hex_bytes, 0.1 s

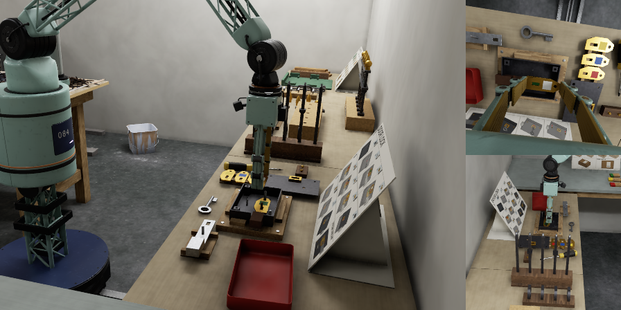R 102 494 1149, 1 100 0, 23 0 97, 90. Base. Camera 1362, 1 35 93, 100 -4 0

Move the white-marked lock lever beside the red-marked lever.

8868F87FC8008008008DF800800800
